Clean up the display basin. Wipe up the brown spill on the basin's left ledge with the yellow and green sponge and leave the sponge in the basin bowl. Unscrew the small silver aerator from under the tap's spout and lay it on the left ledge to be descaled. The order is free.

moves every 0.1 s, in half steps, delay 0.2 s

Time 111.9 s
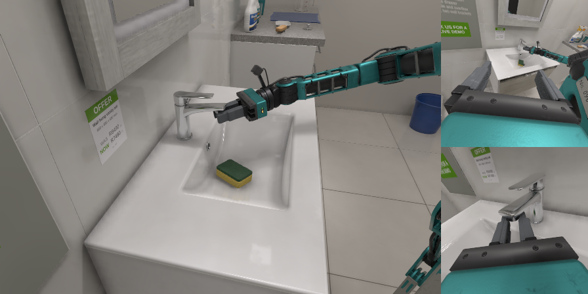C535 R498596423407518468467500594022e621569443 L604523281429526566568499573094e654578222

R502498500500512502500
R502498500500510502500
R502498500500510500500
R502498500500512500500
R502498500500512500500
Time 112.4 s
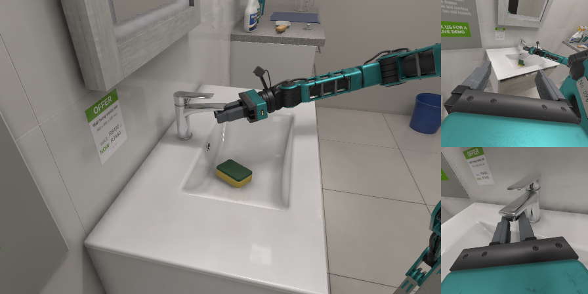C535 R498596423405518476476500597022e622570443 L604523281429526566568499573094e654578222

R502498500500510500500
R502498500500510502500
R502498500500512502500
R502498500500512500500
R502498500500510500500
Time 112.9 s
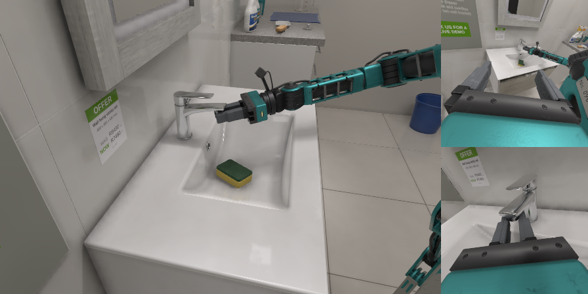C535 R498596423403518484484500599022e623571442 L604523281429526566568499573094e654578222

R502498500500510500500
R502498500500510500500
R502498500500510500500
hold
hold
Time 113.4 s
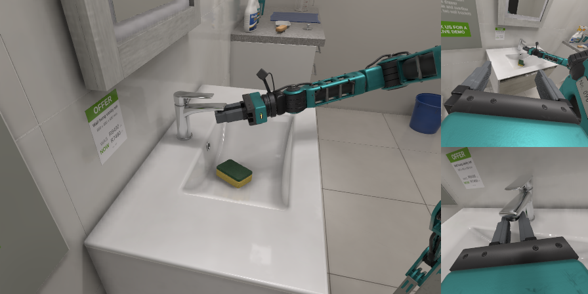C535 R498596424402518493493500600022e623572442 L604523281429526566568499573094e654578222

R501498498500506500500
R502498500500508502500
R502498500500510502500
R502498500500510500500
R502498500500510500500
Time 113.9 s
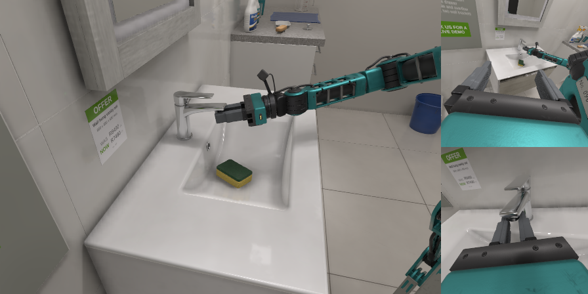C535 R498596424402518498498500600022e623573441 L604523281429526566568499573094e654578222

R502498500500512500500
R502498500500512500500
R502498500500512500500
R502498500500512502500
R502498500500510502500
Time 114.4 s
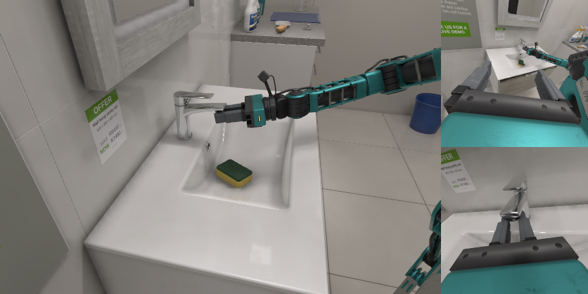C535 R498596424402518507507500600022e622575440 L604523281429526566568499573094e654578222

R502498500500510500500e500516490
R502498500500510500500e497518488
R502498500500512500500e496514491
R502498500500512500500
R502498500500510500500
